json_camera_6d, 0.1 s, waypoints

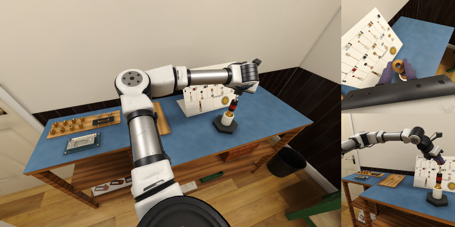R 335 -122 640, 38 2 92, 87 34 -36, 29. Base. Head 13 44. Camera 632, 0 -72 -69
{"arm": {"position": [0.335, -0.122, 0.640], "rotation": [0.324, -0.939, -0.115, 0.866, 0.343, -0.364], "gripper": 0.029}, "base": [0.000, 0.000, 0.000], "head": [0.230, 0.767]}

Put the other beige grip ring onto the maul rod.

{"arm": {"position": [0.341, -0.116, 0.646], "rotation": [0.324, -0.939, -0.116, 0.864, 0.343, -0.367], "gripper": 0.000}, "base": [0.000, 0.000, 0.000], "head": [0.229, 0.767]}
